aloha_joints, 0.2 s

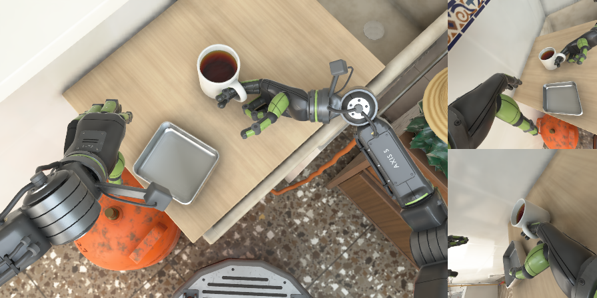R joints 56 20 -50 74 -66 58 -134, 517 65 105, -54 84 0, 76 49 -43, 78, tips 15 1 124, 24 95 124, 6 93 125, -10 40 66, -21 39 59. L joints -15 127 40 123 100 -64 57, 414 240 234, 0 0 -100, -100 0 0, 96, tips 15 12 123, 21 -106 124, 4 -106 125, -13 -107 122, -28 -104 102. Torso joints 302. Camera 266 81 961, 21 0 -98, 5 -100 1
[-0.254, 2.209, 0.697, 2.142, 1.751, -1.120, 0.999, 1.00, 0.015, 0.012, 0.123, 0.021, -0.106, 0.124, 0.004, -0.106, 0.125, -0.013, -0.107, 0.122, -0.028, -0.104, 0.102, 0.972, 0.357, -0.866, 1.286, -1.150, 1.013, -2.331, 0.81, 0.015, 0.001, 0.124, 0.024, 0.095, 0.124, 0.006, 0.093, 0.125, -0.010, 0.040, 0.066, -0.021, 0.039, 0.059, 0.302]

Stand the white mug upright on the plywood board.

[-0.253, 2.209, 0.697, 2.143, 1.751, -1.121, 0.999, 1.00, 0.015, 0.012, 0.123, 0.021, -0.106, 0.124, 0.004, -0.106, 0.125, -0.013, -0.107, 0.122, -0.028, -0.104, 0.102, 0.971, 0.360, -0.865, 1.294, -1.151, 1.010, -2.328, 0.81, 0.015, 0.001, 0.124, 0.025, 0.095, 0.124, 0.007, 0.093, 0.125, -0.010, 0.040, 0.065, -0.021, 0.039, 0.059, 0.302]
